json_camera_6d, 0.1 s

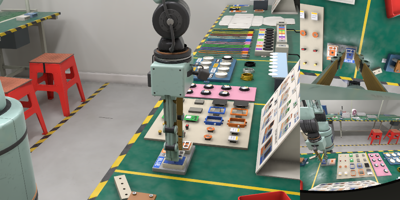R 64 124 1059, 4 93 37, -28 37 -89, 39. Camera 1371, -4 -93 -37
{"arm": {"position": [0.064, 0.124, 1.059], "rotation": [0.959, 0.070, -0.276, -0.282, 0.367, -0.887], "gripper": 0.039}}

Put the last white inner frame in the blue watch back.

{"arm": {"position": [0.064, 0.125, 1.059], "rotation": [0.959, 0.069, -0.276, -0.281, 0.365, -0.887], "gripper": 0.037}}
